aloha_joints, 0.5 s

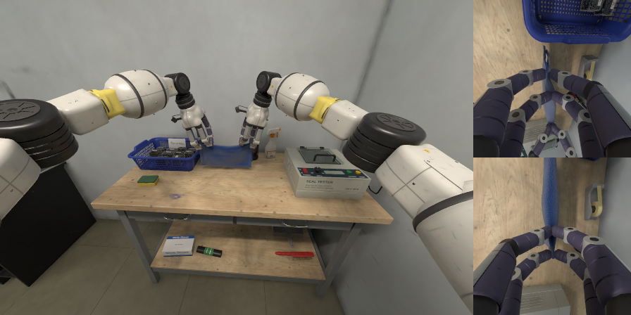R joints 104 5 -86 34 -80 86 -149, 1001 -77 204, 22 25 -94, 98 -2 22, 0, tips 29 -9 235, 29 9 236, -29 15 231, -29 -12 230. L joints 109 13 -103 44 -66 77 25, 1010 158 203, 26 -25 -93, 96 -4 28, 2, tips 30 4 234, 29 -23 233, -29 -10 235, -29 9 235. Torso joints 566. Camera 161 -2 559, 88 -2 -47, -2 -100 0
[1.905, 0.234, -1.795, 0.760, -1.154, 1.349, 0.436, 0.01, 0.030, 0.004, 0.234, 0.029, -0.023, 0.233, -0.029, -0.010, 0.235, -0.029, 0.009, 0.235, 1.811, 0.082, -1.506, 0.599, -1.401, 1.493, -2.605, 0.00, 0.029, -0.009, 0.235, 0.029, 0.009, 0.236, -0.029, 0.015, 0.231, -0.029, -0.012, 0.230, 0.566]

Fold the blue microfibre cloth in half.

[1.911, 0.248, -1.800, 0.790, -1.168, 1.319, 0.456, 0.00, 0.030, -0.017, 0.222, 0.029, 0.007, 0.220, -0.029, 0.025, 0.216, -0.029, -0.025, 0.216, 1.814, 0.087, -1.513, 0.617, -1.417, 1.472, -2.590, 0.00, 0.029, 0.017, 0.222, 0.029, -0.029, 0.215, -0.029, -0.006, 0.221, -0.029, 0.009, 0.220, 0.566]
